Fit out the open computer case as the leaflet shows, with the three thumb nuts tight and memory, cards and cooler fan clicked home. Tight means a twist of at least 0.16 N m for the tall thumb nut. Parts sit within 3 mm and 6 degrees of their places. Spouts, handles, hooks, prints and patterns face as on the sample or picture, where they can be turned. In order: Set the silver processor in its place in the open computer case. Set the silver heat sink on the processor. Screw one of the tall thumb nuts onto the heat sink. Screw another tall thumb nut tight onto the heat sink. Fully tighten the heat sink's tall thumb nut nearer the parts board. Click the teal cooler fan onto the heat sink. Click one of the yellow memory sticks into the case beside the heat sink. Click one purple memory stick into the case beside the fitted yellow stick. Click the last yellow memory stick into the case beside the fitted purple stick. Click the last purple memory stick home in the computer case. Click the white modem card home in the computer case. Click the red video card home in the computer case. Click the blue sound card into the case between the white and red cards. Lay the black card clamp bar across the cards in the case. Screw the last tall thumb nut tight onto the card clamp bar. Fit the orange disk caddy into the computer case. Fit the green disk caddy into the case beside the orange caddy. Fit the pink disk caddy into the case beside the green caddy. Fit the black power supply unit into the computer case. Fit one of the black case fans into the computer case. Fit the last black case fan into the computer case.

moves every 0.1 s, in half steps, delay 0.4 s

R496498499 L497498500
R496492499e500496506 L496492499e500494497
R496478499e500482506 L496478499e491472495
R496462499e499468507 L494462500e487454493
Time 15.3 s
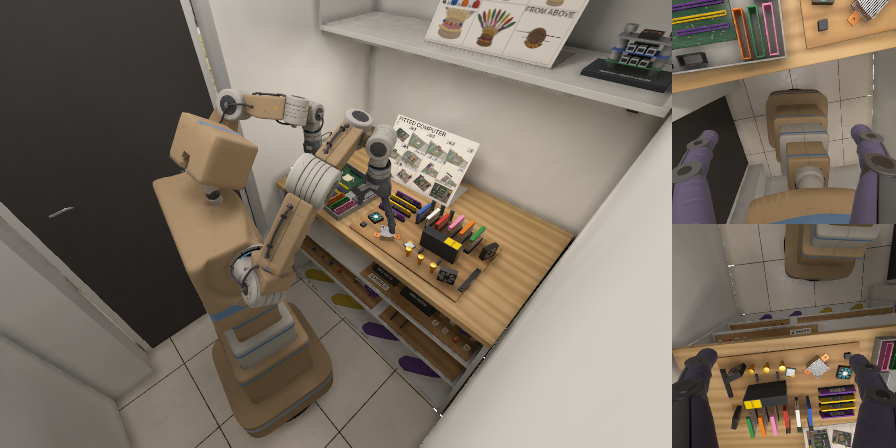C544 R525653417500600500444500583126t500426646i500574647e485593378 L477665486500600500555500417126t500575646i500426647e419599486

R496452499e497462511 L496452499e489448492
R497456500e502462510 L497454500e491452495
R499466501e506468506 L499464501e494458497
R499482501 Le496476499
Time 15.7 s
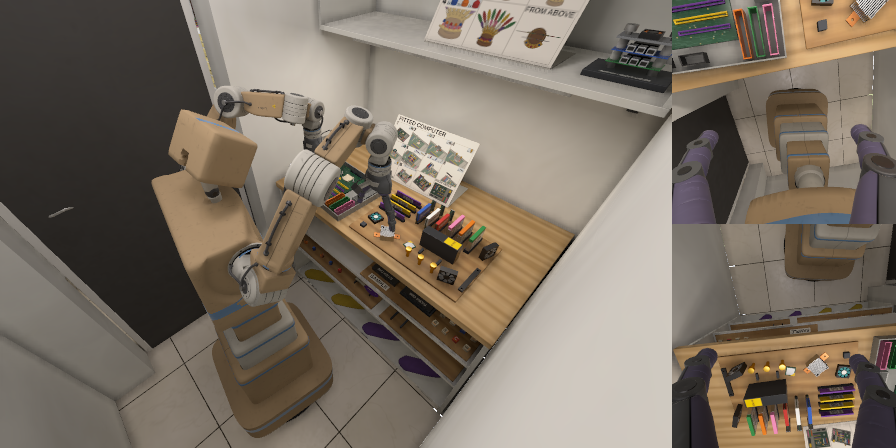C544 R525649417500600500445500583126t500426646i500574647e484589378 L477660486499600500555501417126t500575646i500426647e417593484

hold
hold
hold
hold
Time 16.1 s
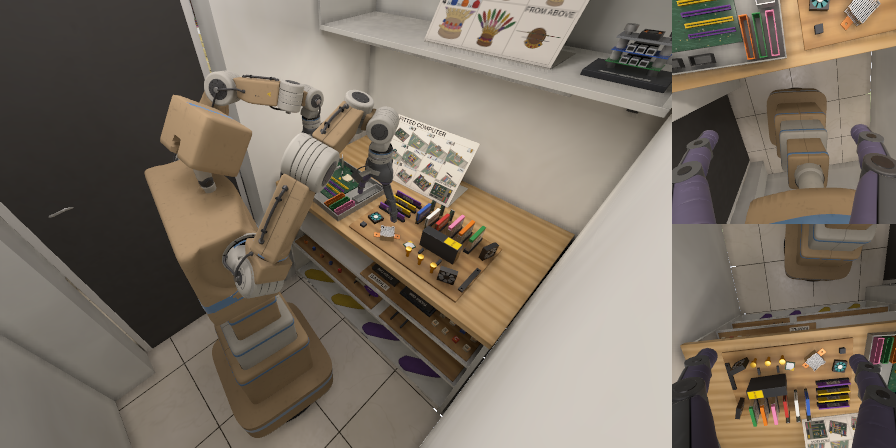C544 R525642417500600500445500583126t500426646i500574647e485582378 L477653486499600500555501417126t500575646i500426647e414584483

hold
R496498499 L497496500 B500500497
B501499490
B503498481
B504498472
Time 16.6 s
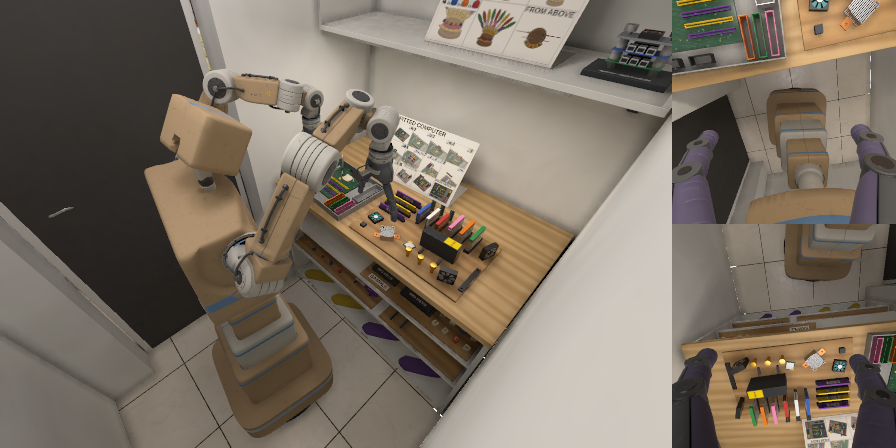C544 R525642417500600500445500583126t500426646i500574647e484582378 L477654486500600500555500417126t500575646i500426647e414584483

B505497464
B507496456
B508496449
B508496443
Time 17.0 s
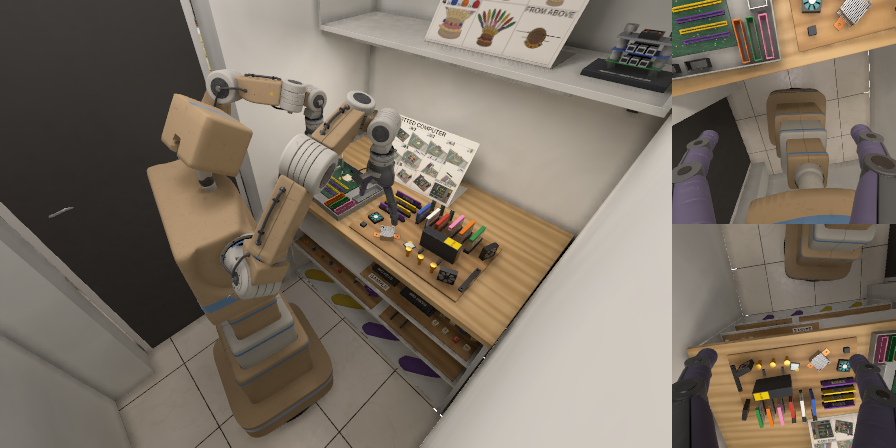C544 R526642411500600500449500586126t500426646i500574647e484582375 L482653482500600500551500414126t500575646i500426647e419584483

B508494436
B509494431
B510494426
B511493425
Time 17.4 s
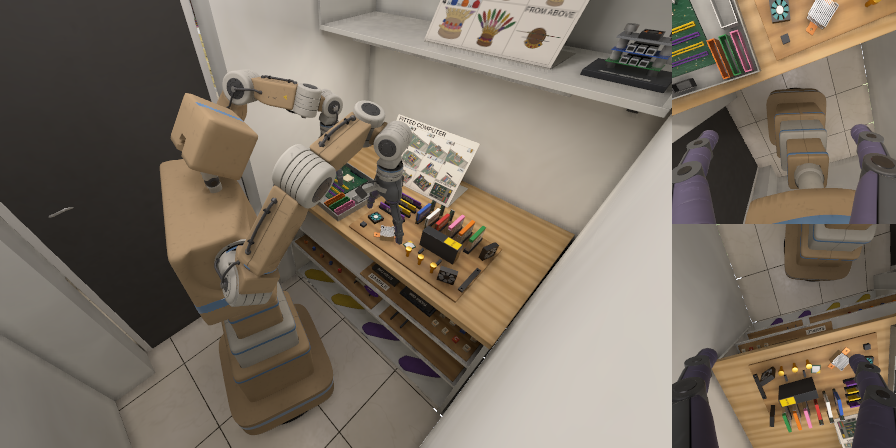C544 R528642393500600500463500593126t500426646i500574647e481582363 L496653470500600500537500407126t500575646i500426647e433584480

B511493421
B511493419
B512493417
B512493419
